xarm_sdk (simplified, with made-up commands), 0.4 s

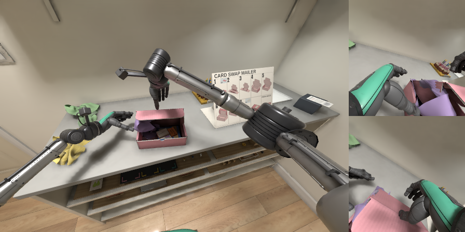R 580 20 197, 2 0 -100, 100 1 2, 41, tips 15 19 124, 21 75 125, 4 75 125, -12 75 122, -28 77 109. L 579 154 99, 20 -87 -45, -98 -22 0, 96, tips 15 12 123, 21 -101 126, 4 -106 125, -13 -107 122, -28 -104 102. Base. Head -6 33. Camera 148 -9 492, 75 -9 -66, -10 -99 1
right.set_servo_cartesian([579.8, 19.6, 197.3, 178.9, -0.1, 90.8])
right.set_gripper_position(360)
right.move_thumb(15.1, 18.9, 124.5)
right.move_index(21.1, 74.6, 125.2)
right.move_middle(4.1, 74.6, 125.0)
right.move_ring(-12.5, 75.0, 121.6)
right.move_little(-27.6, 77.5, 108.8)
left.set_servo_cartesian([579.0, 154.3, 99.2, -179.5, -63.6, -77.9])
left.set_gripper_position(850)
left.move_thumb(14.9, 12.1, 123.0)
left.move_index(21.0, -101.2, 125.6)
left.move_middle(3.6, -105.9, 125.4)
left.move_ring(-13.0, -106.7, 122.0)
left.move_little(-28.3, -104.5, 102.2)
base.move(0.0, 0.0, 0.0)
head.move(-5.8, 33.2)

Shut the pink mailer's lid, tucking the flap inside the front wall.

right.set_servo_cartesian([581.6, 18.7, 195.8, 178.8, 0.0, 90.8])
right.set_gripper_position(341)
right.move_thumb(14.5, 21.2, 124.2)
right.move_index(21.1, 75.2, 125.7)
right.move_middle(3.9, 74.1, 124.7)
right.move_ring(-12.3, 74.9, 121.5)
left.set_servo_cartesian([581.3, 130.7, 94.4, -179.4, -63.5, -77.9])
left.move_thumb(14.9, 11.9, 123.3)
left.move_index(21.2, -105.7, 123.9)
left.move_middle(3.6, -106.0, 125.3)
left.move_little(-27.9, -104.2, 102.1)
head.move(-5.7, 33.2)
